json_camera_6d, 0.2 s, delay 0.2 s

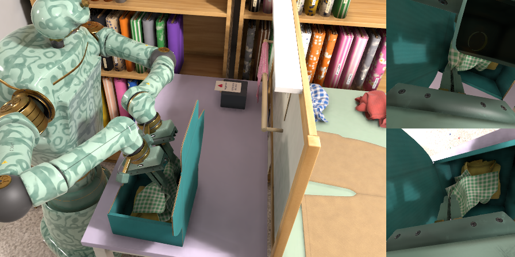R -88 154 975, 43 69 58, -89 21 41, 4. L -68 90 1048, 40 78 48, -89 21 41, 4. Base. Camera 944, 0 -75 -66
{"right": {"position": [-0.088, 0.154, 0.975], "rotation": [-0.166, 0.690, -0.704, -0.886, 0.209, 0.414], "gripper": 0.004}, "left": {"position": [-0.068, 0.090, 1.048], "rotation": [-0.222, 0.590, -0.776, -0.887, 0.208, 0.412], "gripper": 0.004}, "base": [0.000, 0.000, 0.000]}

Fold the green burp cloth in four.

{"right": {"position": [-0.078, 0.169, 0.982], "rotation": [-0.164, 0.690, -0.705, -0.875, 0.228, 0.427], "gripper": 0.005}, "left": {"position": [-0.058, 0.105, 1.056], "rotation": [-0.223, 0.593, -0.774, -0.871, 0.235, 0.431], "gripper": 0.001}, "base": [0.000, 0.000, 0.000]}
